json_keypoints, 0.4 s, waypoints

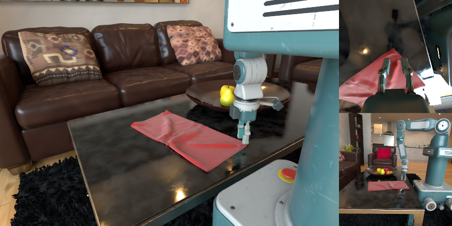R 300 -110 478, 0 0 -100, -90 45 0, 24. Base. Camera -49 347 790, 80 -46 -38, -52 -85 -5
{"arm": {"points": [300.1, -109.9, 597.5, 319.5, -119.4, 477.4, 279.9, -99.7, 477.6]}, "base": [0.0, 0.0, 0.000]}

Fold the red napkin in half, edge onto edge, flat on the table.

{"arm": {"points": [299.8, -109.8, 623.5, 326.5, -122.9, 503.5, 272.8, -96.2, 503.6]}, "base": [0.1, 0.0, 0.000]}
